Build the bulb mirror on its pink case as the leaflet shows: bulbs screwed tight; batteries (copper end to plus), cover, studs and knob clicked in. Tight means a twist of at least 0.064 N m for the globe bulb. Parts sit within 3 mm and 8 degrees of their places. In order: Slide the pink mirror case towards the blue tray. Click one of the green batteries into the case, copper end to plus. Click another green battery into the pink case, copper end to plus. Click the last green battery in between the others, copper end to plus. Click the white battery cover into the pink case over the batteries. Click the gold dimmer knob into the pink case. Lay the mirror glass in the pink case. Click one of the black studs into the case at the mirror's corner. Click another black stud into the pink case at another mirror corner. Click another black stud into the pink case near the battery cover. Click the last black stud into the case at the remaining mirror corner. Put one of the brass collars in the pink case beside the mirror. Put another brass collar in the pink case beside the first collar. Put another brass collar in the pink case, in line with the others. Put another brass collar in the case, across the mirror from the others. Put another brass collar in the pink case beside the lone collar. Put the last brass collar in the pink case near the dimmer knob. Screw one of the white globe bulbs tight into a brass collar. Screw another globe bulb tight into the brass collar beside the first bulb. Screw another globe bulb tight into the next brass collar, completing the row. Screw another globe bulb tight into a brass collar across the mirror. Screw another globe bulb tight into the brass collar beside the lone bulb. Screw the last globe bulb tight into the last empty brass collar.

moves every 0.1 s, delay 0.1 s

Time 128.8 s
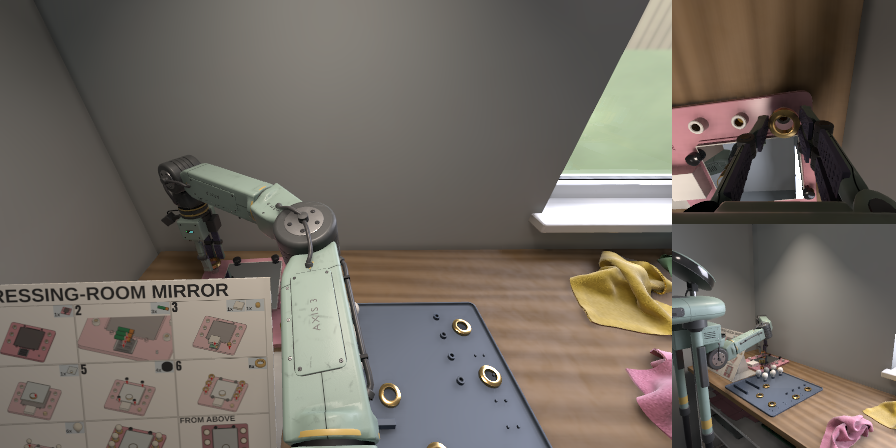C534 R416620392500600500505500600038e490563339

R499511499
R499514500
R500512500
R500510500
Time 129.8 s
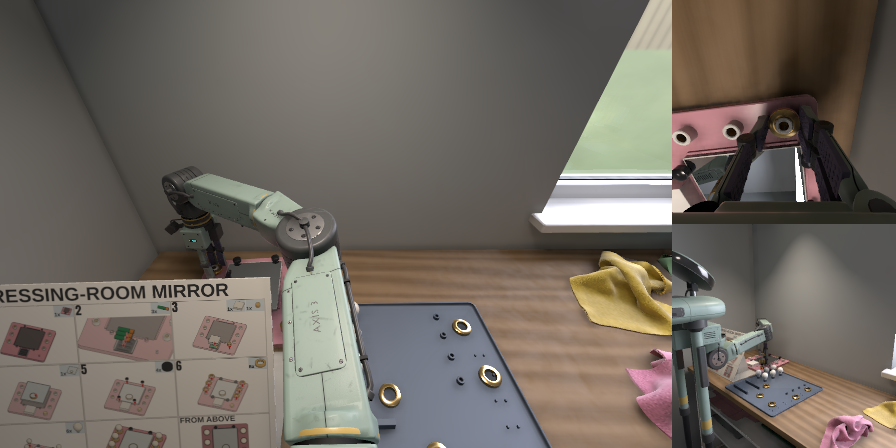C534 R416626391500600500505500600038e490566339

R500501500500500500509
hold
hold
hold
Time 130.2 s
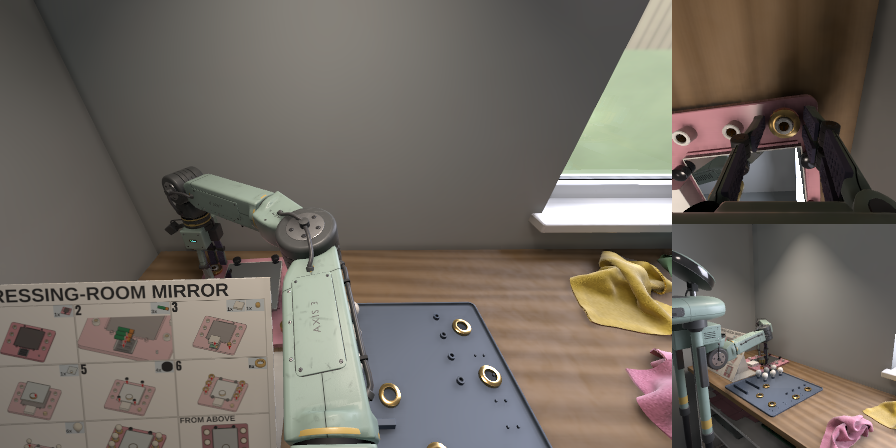C534 R416626391500600500505500600048e490566339

hold
hold
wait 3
R502487499
R508473498500499500500
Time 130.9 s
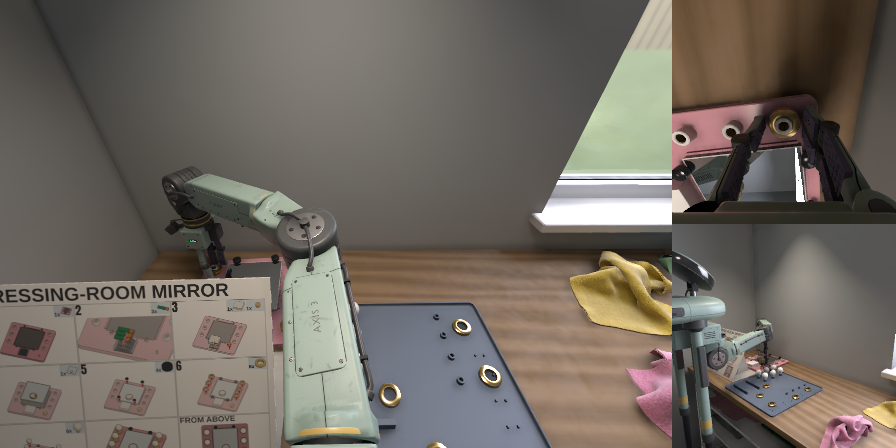C534 R416626391500600500505500600047e490566339

R524465494
R541469489500498500503
R554479485
R560489483499498500500
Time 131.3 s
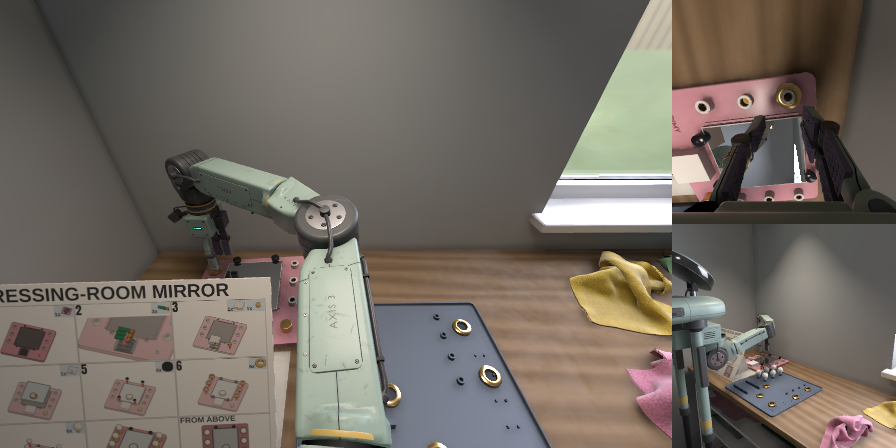C534 R428613388500600501503499600050e507557338

R563496483
R565499483499499499500
R565500482499499499500
R563501482499498500500
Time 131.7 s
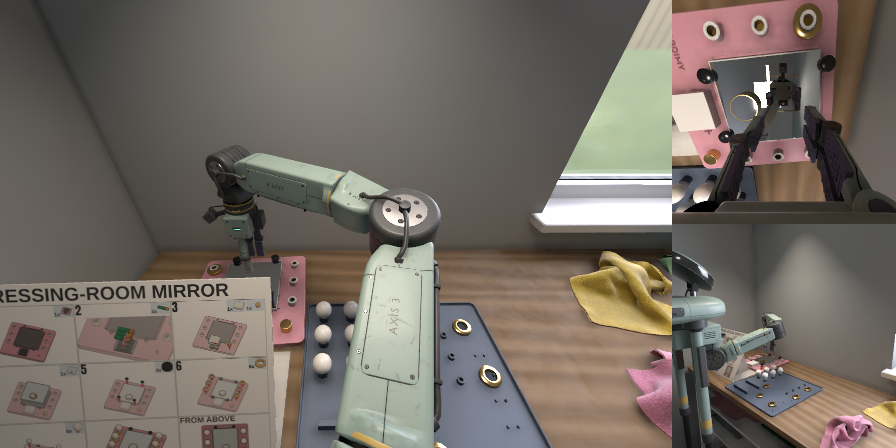C534 R451611382500600501501499600050e527555333

R564501482
R563500482499499500500
R564500482499499499500
R565501482499498499500
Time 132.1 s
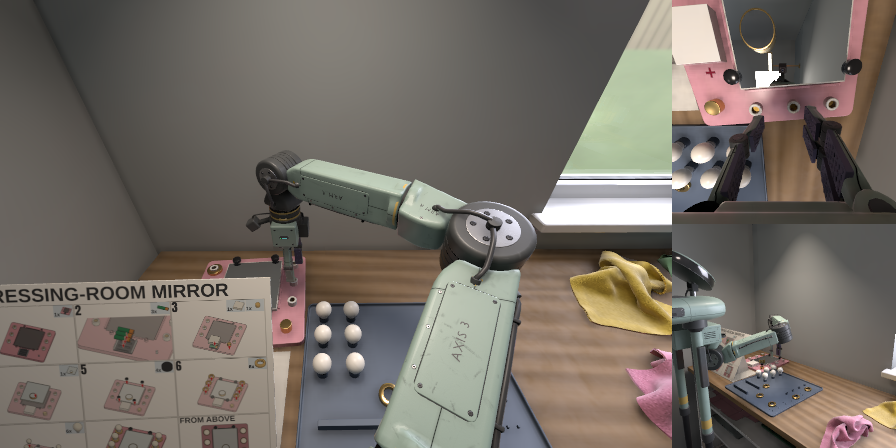C534 R477611375499600501499499600050e550554321

R564501483
R564501483499499500500
R563500482499498500500
R564500482
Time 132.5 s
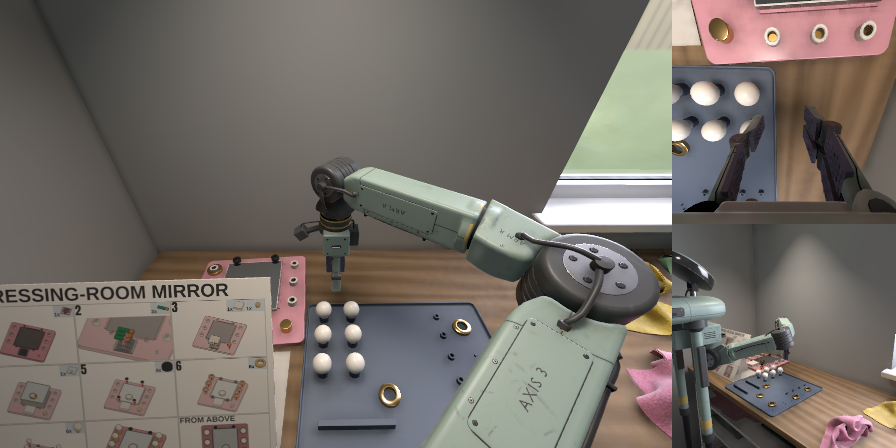C534 R503611368500600501497499600050e569555305

R563500483
R563500483499499499500
R562501482499498500500
R563501482
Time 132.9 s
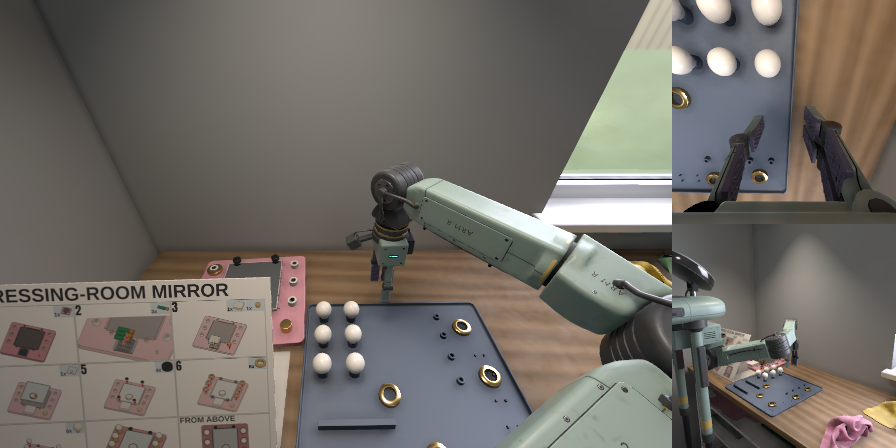C534 R533611359500600500494500600050e583559281

R562501483500499499500
R562503483500499499500
R558509484500498499500
R548515487
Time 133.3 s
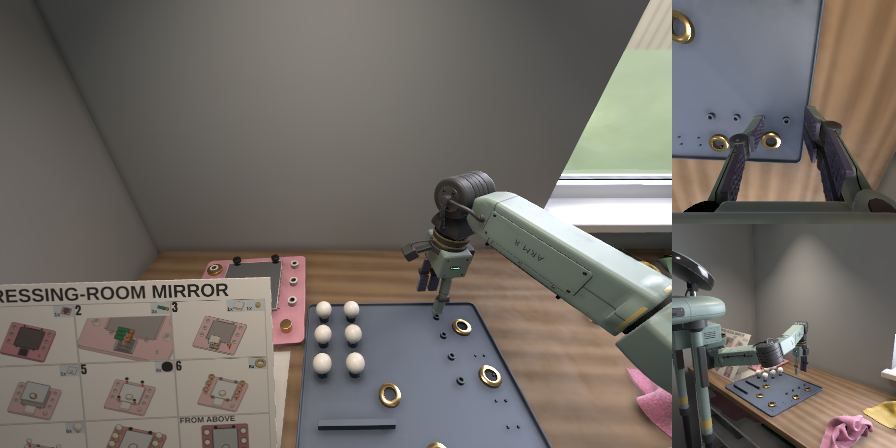C534 R556612353500600500493500600050e587561269

R534522491
R521526494
R509518498
hold
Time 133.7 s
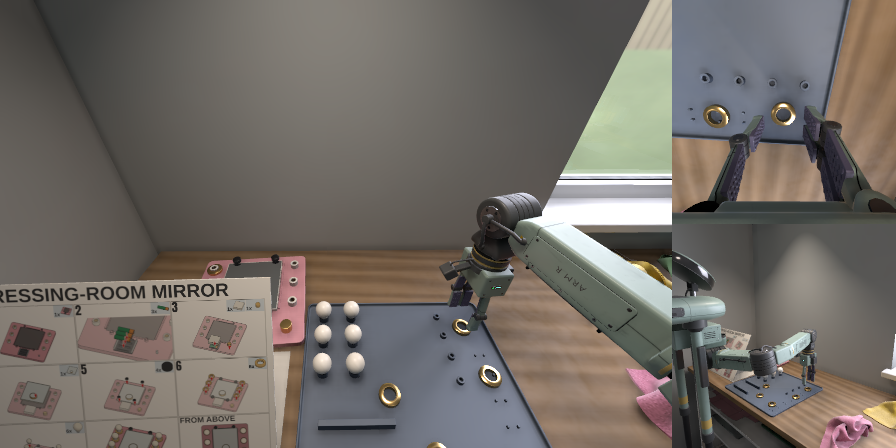C534 R571620349500600500491500600050e589567260

hold
hold
hold
R499510500
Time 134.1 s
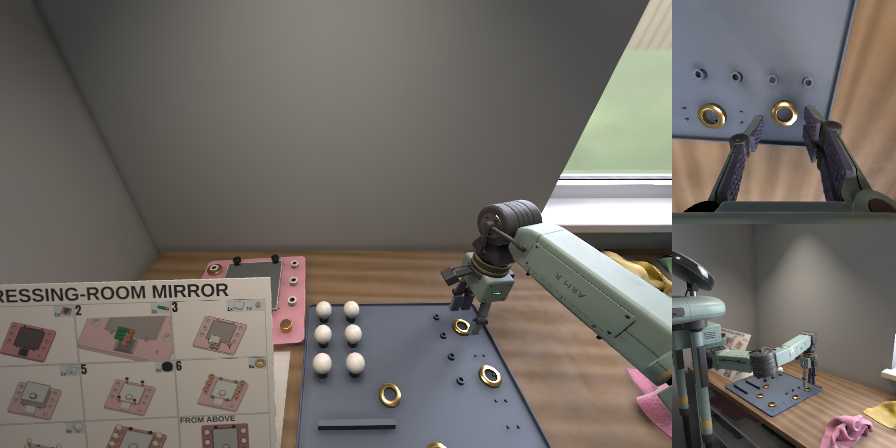C534 R572622349500600500491500600050e590567260

R499518500
R499519501
R500512501500500500480
R500506500
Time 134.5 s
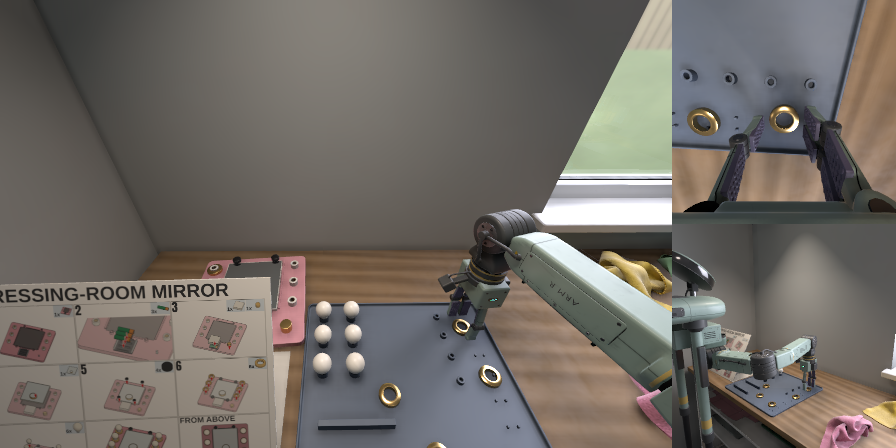C534 R572628349500600500492500600050e590570260

hold
hold
hold
hold
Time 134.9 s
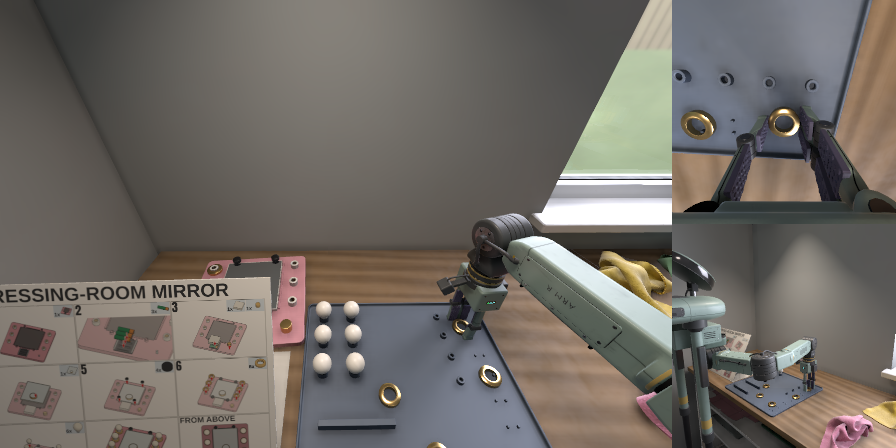C534 R572629349500600500492500600038e590571260

hold
hold
R499486500
R495471501500500500490
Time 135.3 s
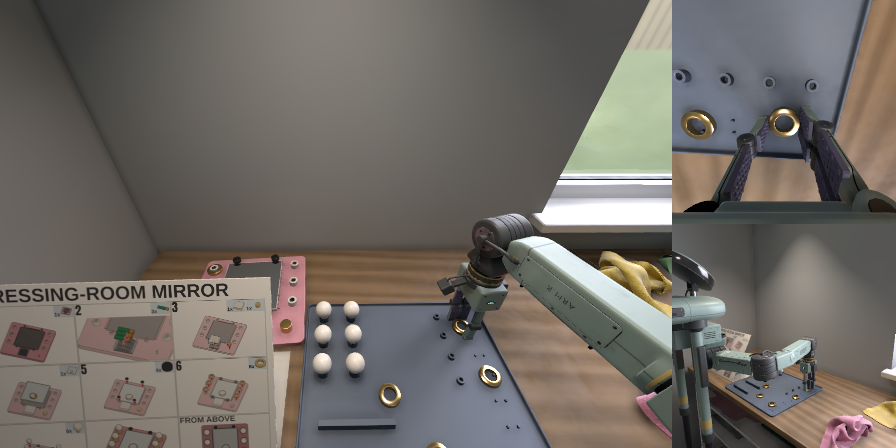C534 R572629349500600500492500600038e590571260

R483460503
R468458506
R453466508
R444480510
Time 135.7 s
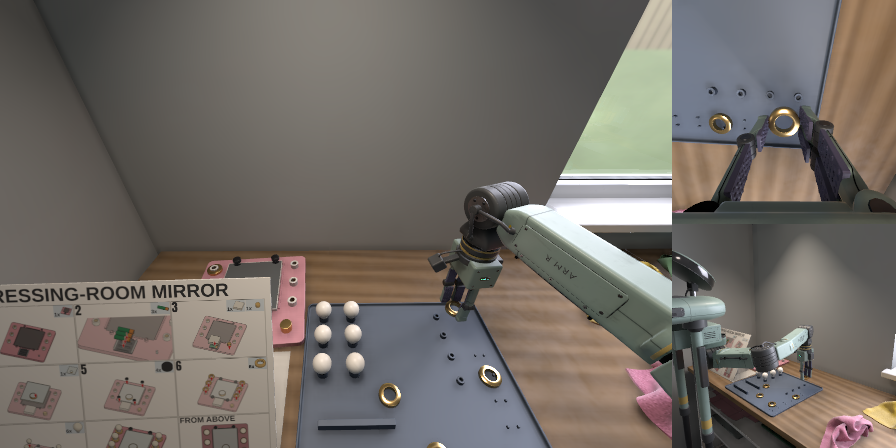C534 R562613351501600501492499600038e588563263

R438491511
R437497512
R437500511
R436501511
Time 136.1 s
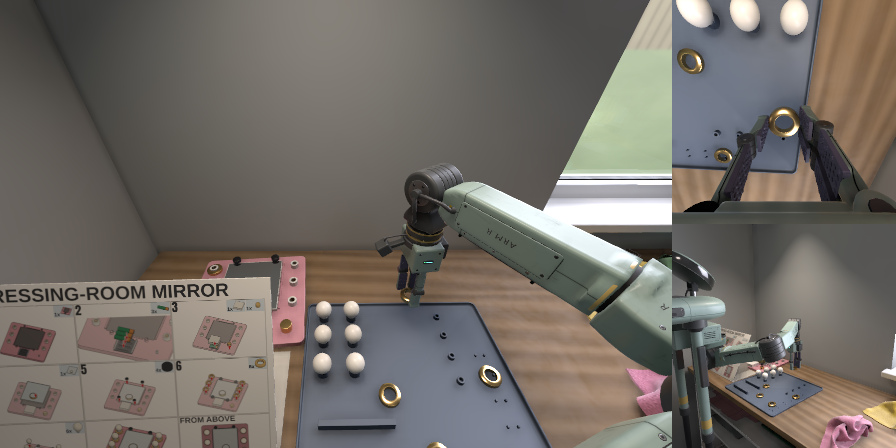C534 R534609355501600500492500600038e583556281

R436500511
R436500511
R436500511
R437500511
